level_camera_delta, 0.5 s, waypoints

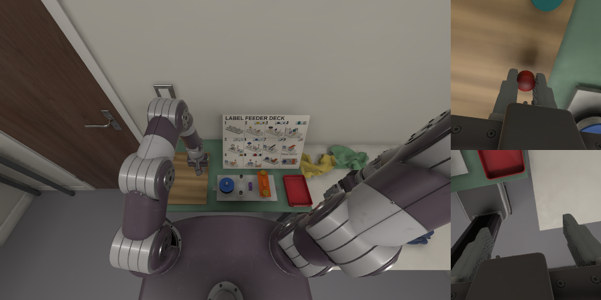R 405 575 202, 0 100 0, 100 0 0, 94. L -132 791 426, 0 100 0, 100 0 0, 23. Base. Head 0 55. Camera 1686, 0 82 57, 100 0 0

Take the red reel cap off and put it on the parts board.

R500500500 L500525500500500500477 B500500500 E500500
